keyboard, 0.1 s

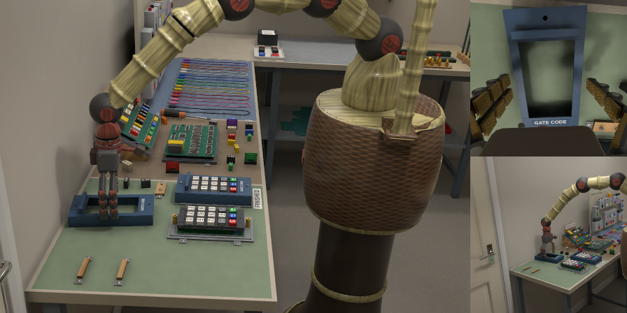R -298 759 1208, 0 100 1, -11 -1 99, 124. Base. Camera 797, 2 44 90, 100 -5 0

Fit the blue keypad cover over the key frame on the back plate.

> f3
